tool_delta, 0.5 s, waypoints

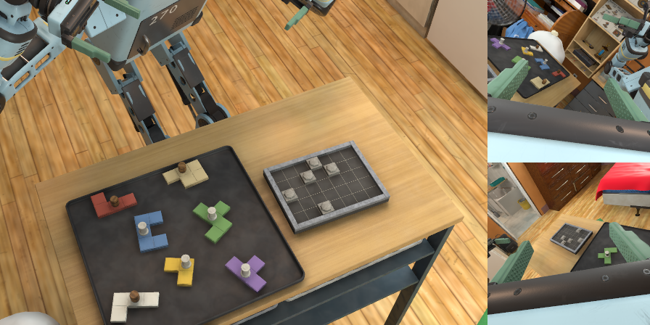R -237 741 881, 90 29 -34, -39 13 -91, 110. L 64 858 1112, -58 7 -81, -77 -36 52, 110. Base. Camera 1984, 0 79 61, 100 0 0

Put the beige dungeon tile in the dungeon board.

R500502502500500500500 L500497501500500500500 B469511500
